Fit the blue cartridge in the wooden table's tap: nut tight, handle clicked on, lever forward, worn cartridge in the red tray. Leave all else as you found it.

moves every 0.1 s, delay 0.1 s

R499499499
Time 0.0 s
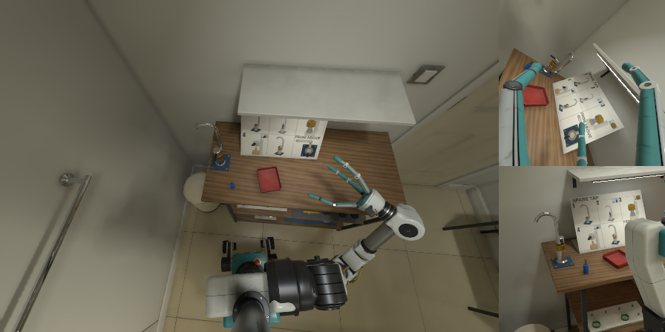C565 R570664317423507563558466574175t500404700i583548700m417548700e599734233

R498499499498500502500t500506500i495497500m505497500
R496498500494499505500t500512500i490494500m510494500
R494498502488498511500t500512500i490494500m510494500
R491498505482497516500t500511500i491495500m509495500
R489498507477496521500t500511500i490495500m510495500
R486498508473496523500t500511500i490495500m510495500
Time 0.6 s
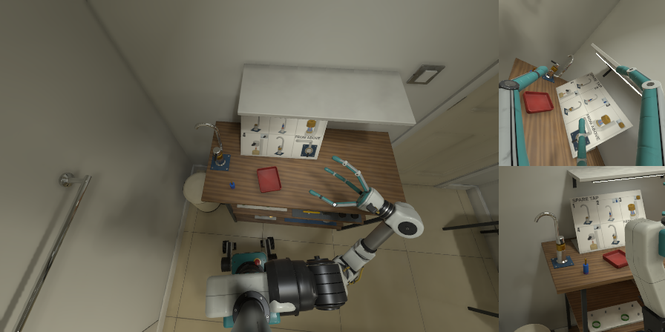C565 R568663317421506561559481579152t500418700i571541700m429541700e600734232

R485498509471496525500t500511500i491495500m509495500
R484499509470496525500t500511500i491494500m509494500
R483499510470495525500t500511500i491494500m509494500
R482499511471495525500t500511500i490494500m510494500
R481500511470495525500t500511500i490495500m510495500
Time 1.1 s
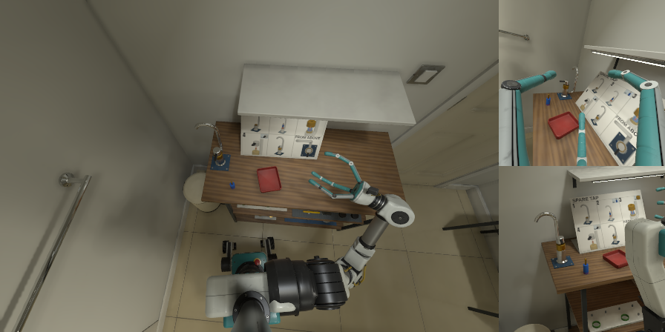C565 R561663322415500553549541577112t500438700i555531700m445531700e603732231

R480500511470495524500t500511500i490494500m510494500
R480501512470495524500t500511500i490494500m510494500
R479501513470495524500t500511500i490494500m510494500
R479502513470495524500t500505499i493496499m507496499
R478502513469495524500t500520496i476486495m524486495
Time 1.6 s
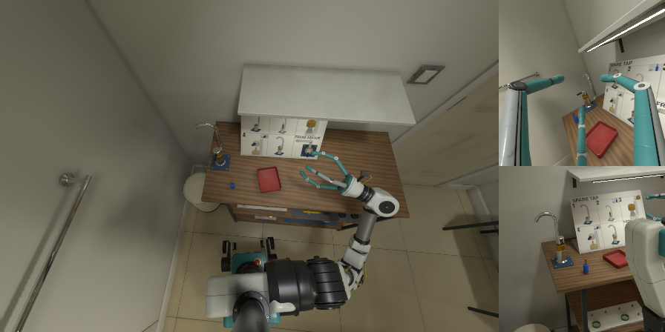C565 R553663327413492548520584551077t500456700i539523700m461523700e603731229

R477503513469495524500t500502500i498499500m502499500
R476503514469495524500t500513499i485491498m515492498
R475504514470495524500t500491502i510506502m490506502
R475503515470496524500i507504501m493504501
R475504515470496524500
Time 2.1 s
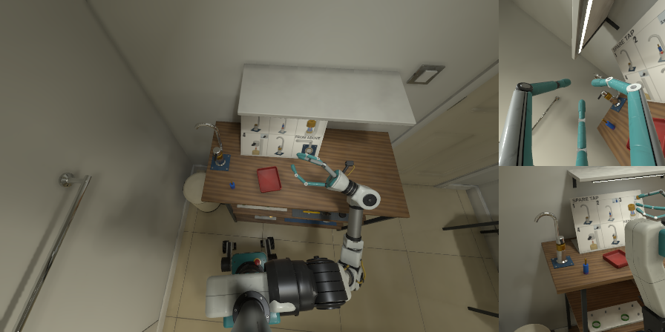C565 R543664333414482547484598508055t500464699i528516698m472517698e603732228

R475504515470496524500
R474504515470496524500
R474504515469496524500
R474504516469497525500
R474504516470497525500
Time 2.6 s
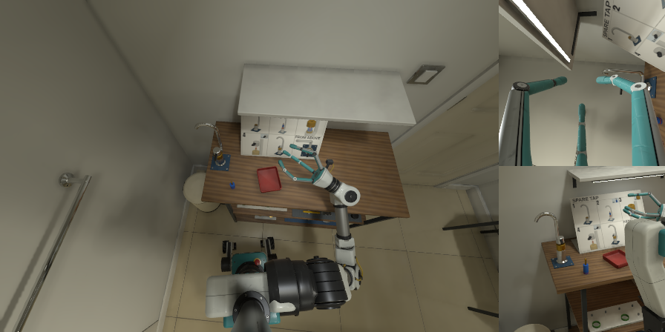C566 R533666341418474552452580464069t500459699i536520699m464521699e602732228

R479503513476498520500
R487501507
hold
hold
hold
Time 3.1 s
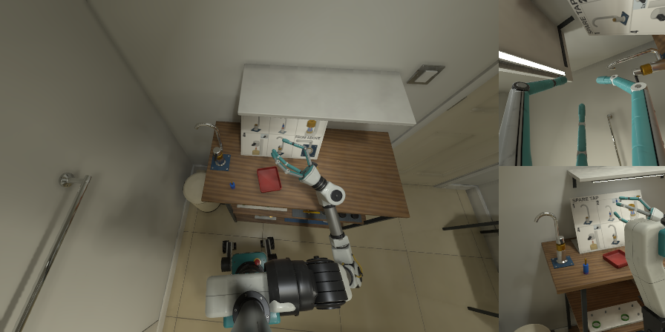C566 R527667345423471557438556445069t500459699i536520699m464521699e603732229

hold
hold
R498498498
hold
R498498498
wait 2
R490500505490500508500
R482502511479500517500
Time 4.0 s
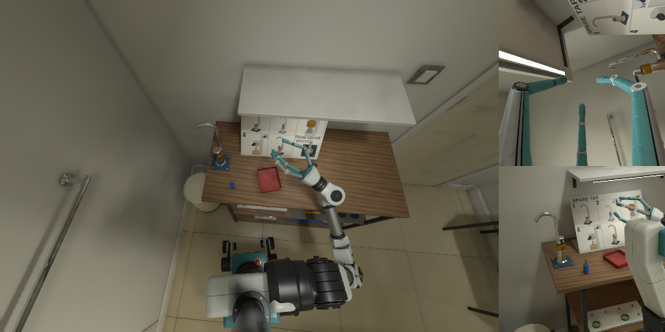C566 R527667345423471557438556445069t500459699i536520699m464521699e603732229

R475503516472500523500
R474503517470500524500
R473503517470501524500
R474503516470501523500
R476503514472502521500e544450541
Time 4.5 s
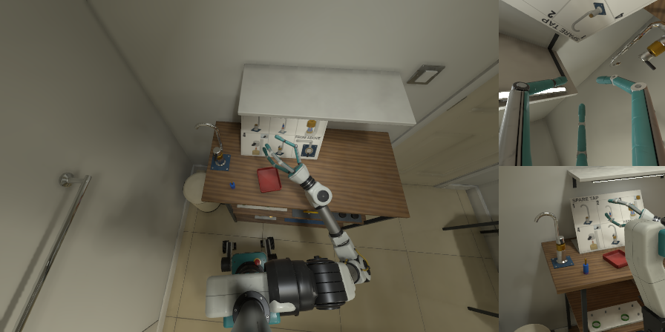C565 R519668352431472567428513432069t500459699i536520699m464521699e611726235

R479502512475502518500e536452543
R481502511476503516500e523459543
R480502511476503515500e512469543
R476503512473503515500e501477547
R471503512470503515500e491485551
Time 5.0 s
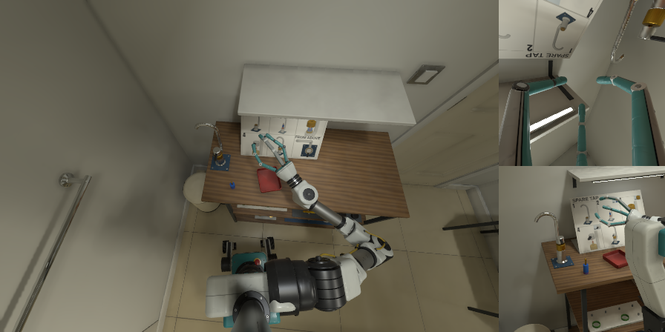C566 R510670359440482578429467438069t500459699i536520699m464521699e624707254

R465504511466503514500e480490558
R461504508464503512500
R456504505463504509500
R453504502462504506500
R450503499462505502500
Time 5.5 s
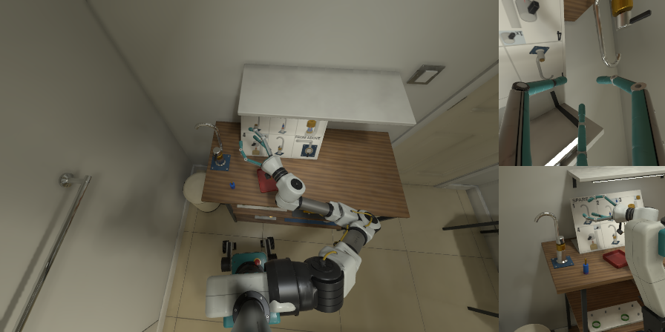C566 R497674364445509583438429467069t500459699i536520699m464521699e614704279

R448502497461507499500
R448500495462509496500
R449499493462512494500
R452499489464515492500e415447556
R455499486466518490500e425433547
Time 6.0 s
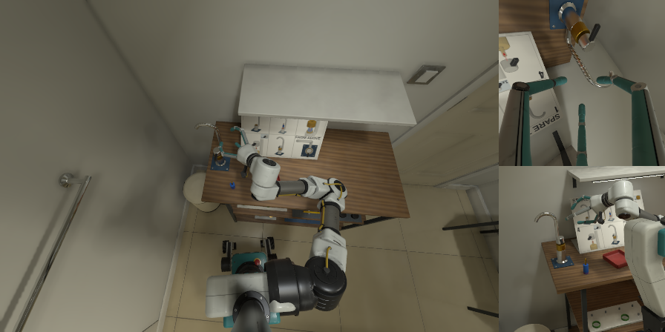C566 R476678363454553571438423516069t500459699i536520699m464521699e582694311

R460499483469520490500e438427535
R466500482472520491500e448432524
R474500484479516493500e463446514
R483500487485512495500e477460507
R491500492492507497500e490477503
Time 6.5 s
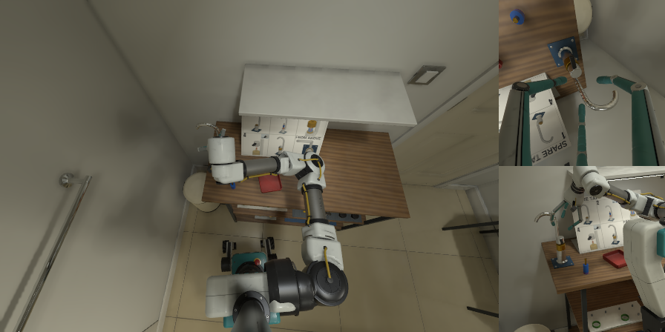C566 R462680355479584550441449562069t500459699i536520699m464521699e555666326

R496499495496503499500
hold
hold
hold
R499501501498500499500t500503500i498499500m502499500e503497500
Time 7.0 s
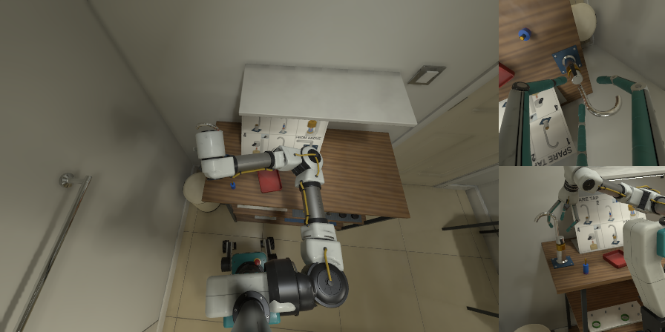C566 R460681353484588544444455570069t500459699i536520699m464521699e552660326

R499504504495500498500t500505500i496498500m504498500e503492501
R498508508490500497500t500505500e502485501
R497512511487501496500t500504500i496498500m504497500e500480501
R497515515484501495500t500509498i488493498m512493498e497477500
R497518516482501494500t500502500i498499500m502499500e491476500
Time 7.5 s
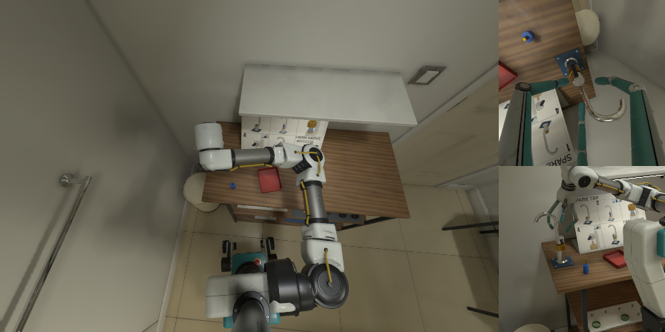C566 R460684355488593534443466574058t500465699i531518699m469518699e552653326

R497519517480501493500e487477499
R496519517480501493500e481479499
R496516514482500494500e480480498
R497515511485500496500e481483498
R499518507491500497500e489488498
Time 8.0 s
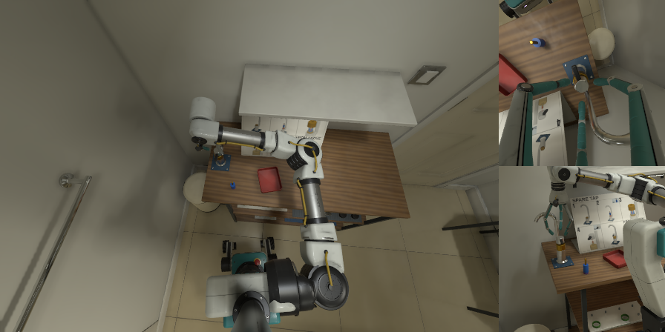C566 R460693361498600506441494581055t500466699i530517699m470517699e544643326

R499523504e497498499
R499524502
R500520500
R500512499
hold
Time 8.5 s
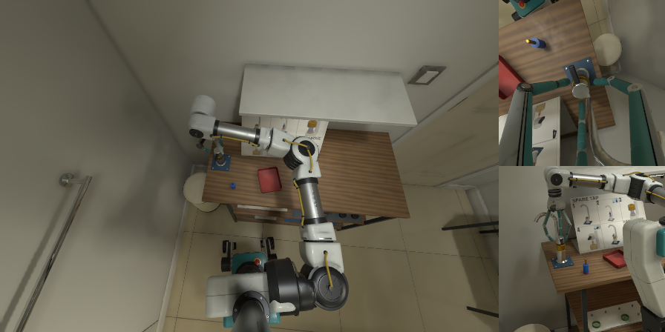C566 R460702362500600500441500581055t500466699i530517699m470517699e544644326

hold
hold
Rt500503500i498499500m502499500
Rt500508500i493496500m507496500
Rt500512500i490494500m510494500
Rt500510500i490494500m510494500
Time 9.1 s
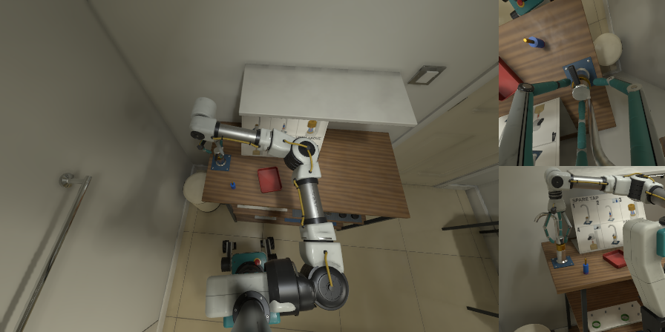C566 R460703362500600500441500581045t500472699i525515699m474515699e544645326

Rt500510498i488493497m512493497
Rt500522492i474485489m526485489
Rt500533486i463479481m539477480
Rt500524491i473485488m530483487
Rt500526490i470483486m533480484
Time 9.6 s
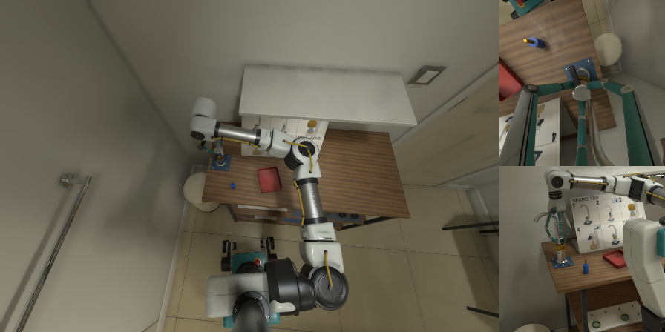C566 R460703362500600500441500581029t500479698i517510698m481511699e544645326

Rt500531488i464480482m539477480
Rt500535485i459477478m544474476
Rt500536485i458477477m545473475
hold
R499495500t500536485m546473474
R499492500
R499488500
R499486500
hold
Rt500532487i460479479m541473476
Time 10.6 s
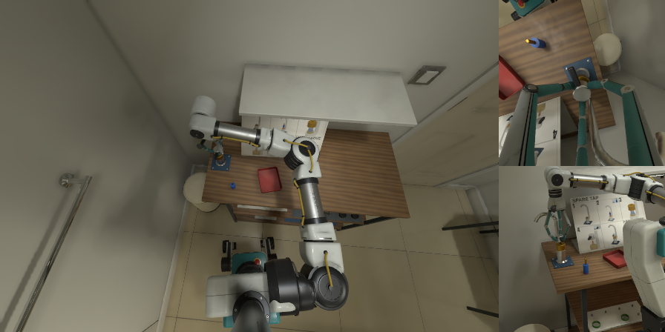C566 R460701362500600500441500581029t500480698i517509698m481512699e543644326

Rt500526491i467484485m534477483
Rt500530489i463481482m539474479
R499498499t500534485i458478477m544471474
R499497499t500533486i459479478m543472476
R498491498t500527490i466483484m536476482
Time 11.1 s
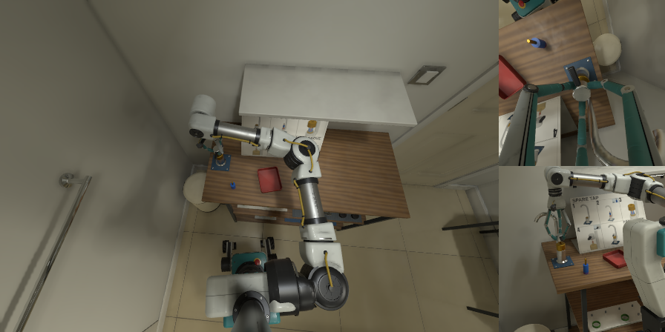C566 R460700362500600500441500581029t500479698i517510698m481512699e543643326

R498485495t500519494i475489490m526482488
R497484483t500513497i482492494m519485492
R496488469t500512497i484493494m518486492e508492499
R494494453t500511498i486493495m518488493e513484498
R493500443t500511497i487494496e513483498
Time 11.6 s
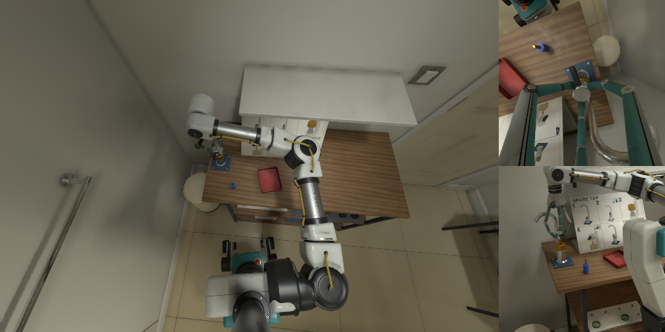C566 R459696356500600500441500581030t500478698i516511698m479511699e545639325

R493512440i488494496m518489493
R494527446t500513496i486493495m520488492
R495543461t500515496i484491494m522487491
R496554476t500512497i486493495m519488493
R498560489t500510498i489495496m516490494
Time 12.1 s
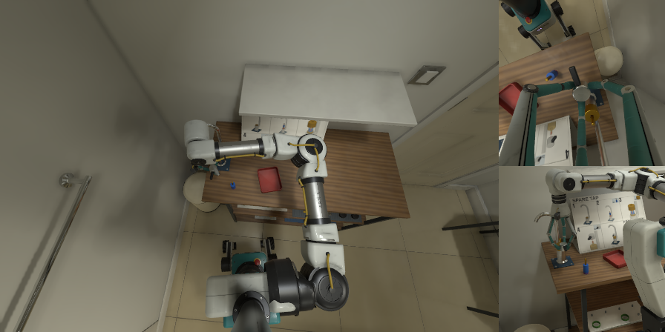C566 R457703336500600501441499581030t500478698i517510698m480511699e548640326

R499559496
R499550498
R499539499e502521500
R499527499e502514500
R499519499e501509500
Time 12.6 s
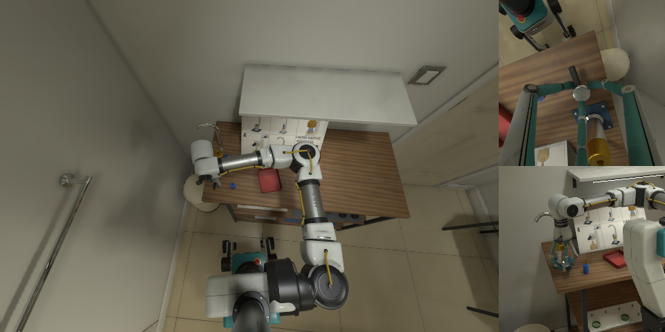C566 R457726333500600500441500581031t500478699i517510698m480512699e548653326

R500511499
hold
hold
Rt500508497i490496497m512492495
R499499499t500503499i497498499m504497499
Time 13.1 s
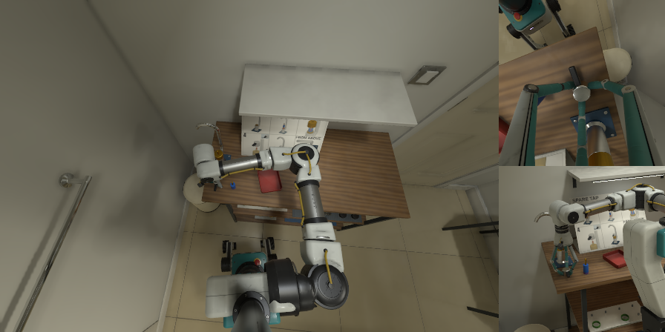C566 R457731333500600500441500581032t500478698i518511698m479512699e548655326

Rt500499500i501500500m499500500
Rt500498500i501501500m499500500
Rt500498500i502501500m499501500
Rt500498500i502501500m498501500
Rt500495500i505503500m495503500
Rt500492501i508504501m494504501
Ri507504501m495503501
R499495499500501500500t500496501i505503501
R500487499500503500500t500495500i505503500m496502500
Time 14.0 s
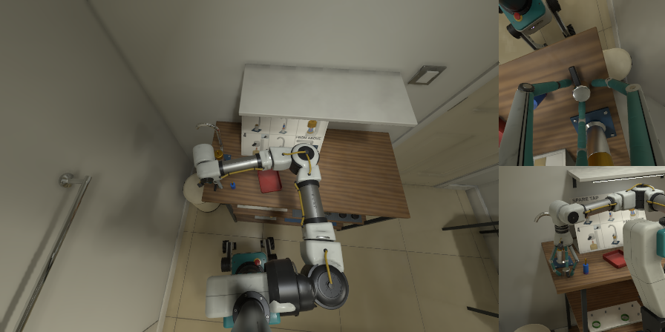C566 R457731333500600500441500581050t500468699i526515699m472516699e548655326

R500474500500505500500t500496500i504502500
R500459500500508500500
R500446502500511500500
R500439507500514500500
R501442512500516500500e499469498
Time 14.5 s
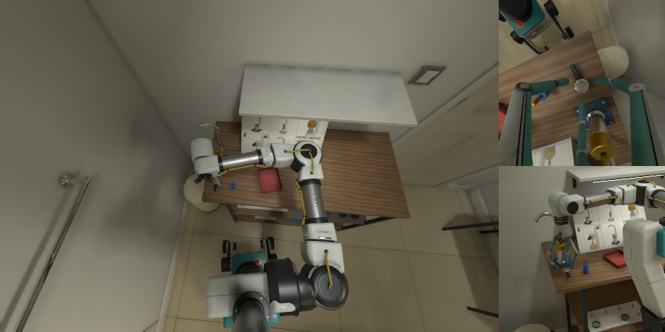C566 R457717334500600500450500587060t500464699i531518699m468518700e549646326

R501456515500519500500e499473497
R501471515499521500500
R501482514500523499500
R501488514500523499500
R501490515500523500500
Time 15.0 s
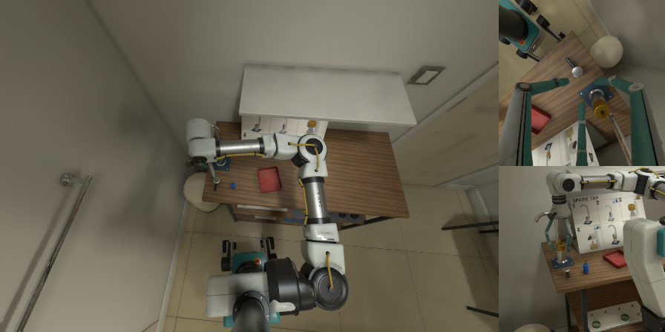C566 R458702340500600500475500597060t500464699i531518699m468518700e548639326

R501492516500523500500
R501492518500523500500
R501494519500523500500
R501495520501523500500
R502496521501523500500
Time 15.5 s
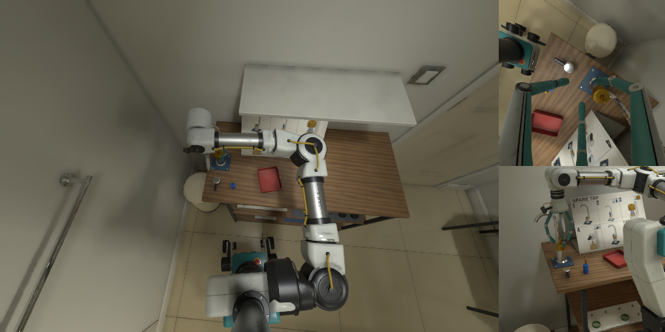C566 R458699349500600499512501599060t500464699i531518699m468518700e547637325

R502496521501523500500
R502496521500523500500
R502497519500523500500e496495499
R502500517500523500500e495498500
R501503514501521500500e496498500
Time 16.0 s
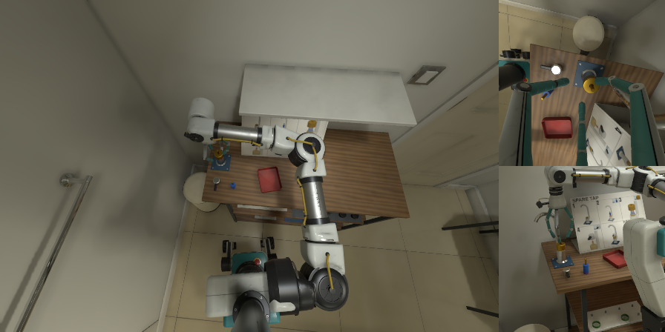C566 R460698358500600499545501589060t500464699i531518699m468518700e545635325

R500508512501519500500e496504501
R500516509501517500500
R500523505500515500500
R500529502500514500500
R499528500500512500500
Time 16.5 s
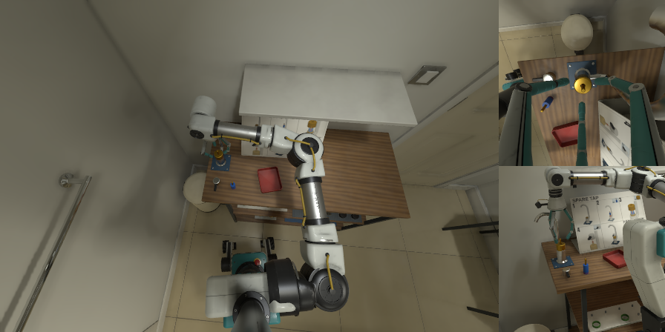C566 R460702362500600500566500575060t500464699i531518699m468518700e545637325

R499524499500510500500
R499517499500507500500
hold
R499503499
hold
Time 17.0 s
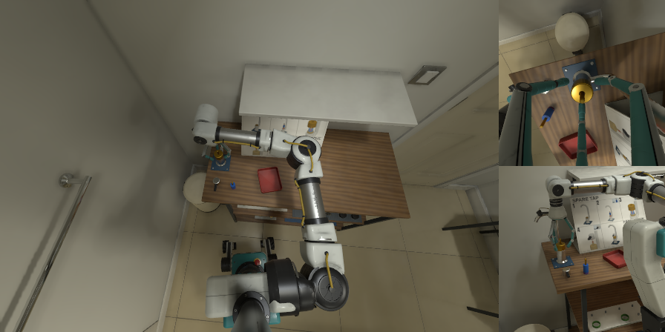C566 R460712362500600499576501565060t500464699i531518699m468518700e545642326

hold
Rt500505500i496498500m504497500
Rt500511500i491495500m509495500
Rt500512500i490494500m510494500
Rt500504499i496497499m505497499
Rt500514495i482489494m520489493
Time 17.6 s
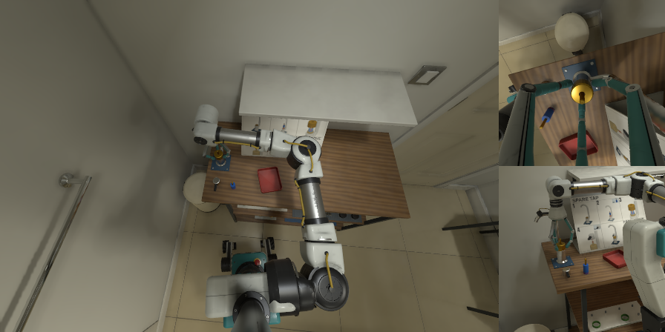C566 R460712362499600500576501565041t500474700i523513699m475514700e545642326

Rt500528490i466480485m537479484
Rt500539484i452473475m550471474
Rm550471473
R499498499501497499500
R500498499501488499500i453473475
R500498499501480499500
R500498499500475500500
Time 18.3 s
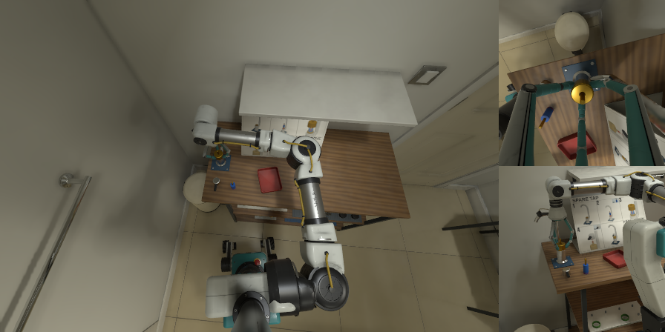C566 R460712362500600500571500571036t500477697i521513698m477513699e545642326

R500498499500474500500e500500500
R500498499500474500500
R500498499500478500500
R500498500500486500500
hold
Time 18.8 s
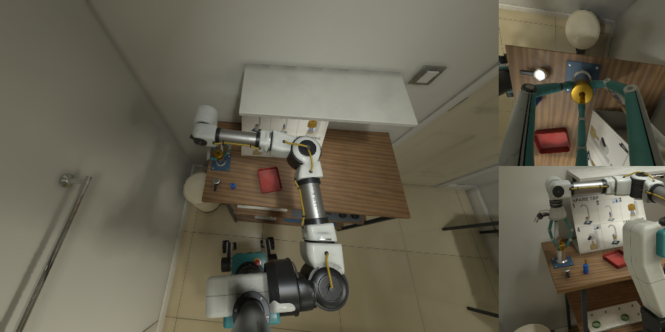C566 R460712362500600500541500591036t500477697i521513698m477513699e545643326

hold
hold
R500498500500478500500
R500498500500456500500
R500498500500438500500e499503500
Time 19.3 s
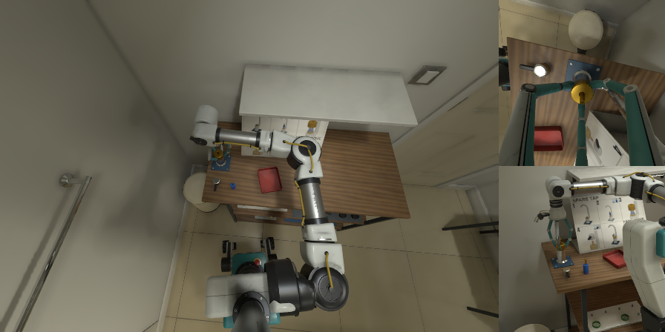C566 R460712362500600500534500594036t500477697i521512698m477513699e545643326

R500498500501436499500
R500498498505448498500
R500498497510464497500i454472475m551473473
R499499497513476497500
R499499497514479496500
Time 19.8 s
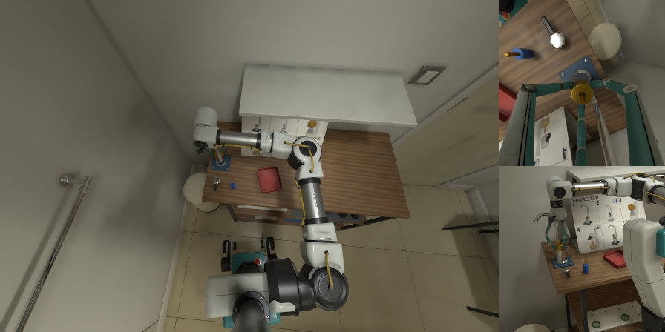C566 R461712362501600507453494588036t500477697i521512698m477513699e547643326

R499499498511466495500e504493500
R499499499506451492500
R499499500502439489500
R498499501501435488500t500536486i453472474m551471471
R498499501501433488500e500494499
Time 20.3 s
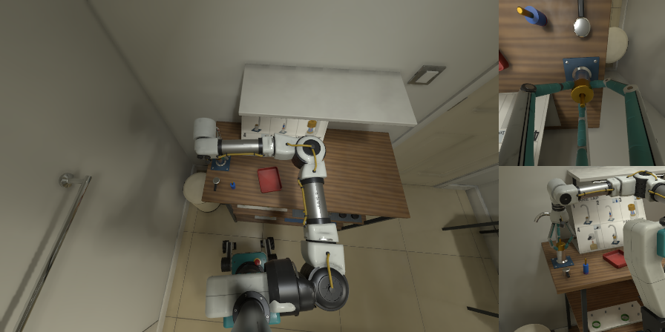C566 R460712362501599517410494543036t500477697i521512698m477513699e548642326

R498498500501433488500i454472475
R499498500501433487500i456473477m552474472
R498498501501433487500
R498498501501433487500
R498498500501433487500e497496500
